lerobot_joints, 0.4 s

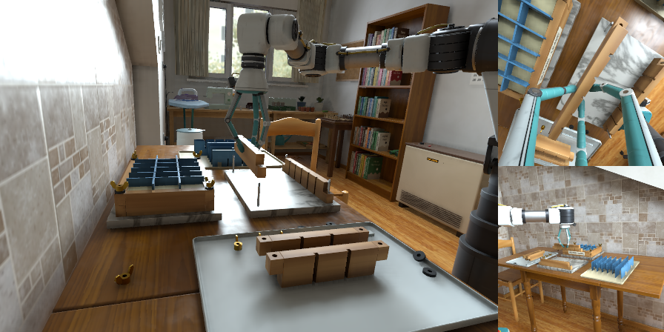R joints 83 74 -73 107 87 -95 -123, 541 -463 135, 0 0 -100, -91 42 0, 25, tips 0 -16 200, 17 11 199, -18 11 199. Torso joints 273. Base. Camera 1008 130 288, -60 -76 -26, -79 61 5
{"j1.pos": 82.9, "j2.pos": 74.0, "j3.pos": -73.2, "j4.pos": 106.9, "j5.pos": 87.5, "j6.pos": -94.8, "j7.pos": -123.0, "grip.pos": 15, "thumb_x.pos": 0.0, "thumb_y.pos": -16.4, "thumb_z.pos": 199.5, "index_x.pos": 16.8, "index_y.pos": 11.2, "index_z.pos": 199.5, "middle_x.pos": -17.6, "middle_y.pos": 11.1, "middle_z.pos": 199.5, "t1.pos": 272.9, "forward.pos": 0.0, "left.pos": 0.0, "turn_left.pos": 0.0}

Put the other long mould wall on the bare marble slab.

{"j1.pos": 82.1, "j2.pos": 75.5, "j3.pos": -73.2, "j4.pos": 106.6, "j5.pos": 86.9, "j6.pos": -94.0, "j7.pos": -126.8, "grip.pos": 6, "thumb_x.pos": 0.0, "thumb_y.pos": -1.3, "thumb_z.pos": 194.7, "index_x.pos": 12.0, "index_y.pos": -0.2, "index_z.pos": 196.4, "middle_x.pos": -12.6, "middle_y.pos": -0.2, "middle_z.pos": 196.7, "t1.pos": 272.9, "forward.pos": 0.0, "left.pos": -0.2, "turn_left.pos": 0.0}
